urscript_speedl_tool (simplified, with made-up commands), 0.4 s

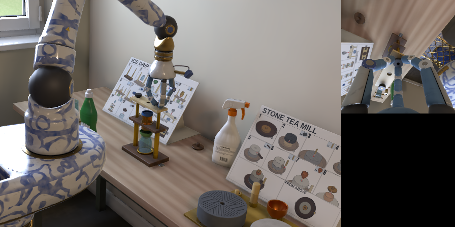R 9 519 1376, 1 100 -1, -77 0 -64, 18, tips 0 -16 146, 14 9 146, -16 9 146. Base. Camera 1441, 3 37 93, 100 -8 0

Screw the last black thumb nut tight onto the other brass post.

speedl(in_tool([-0.003, 0.003, 0.001, 0.00, 0.00, -0.50]), a=5)
rq_move(214)
set_thumb([0.000, -0.020, 0.005])
set_index([0.021, 0.012, 0.008])
set_middle([-0.025, 0.016, 0.010])
set_base([0.000, 0.000, 0.000])
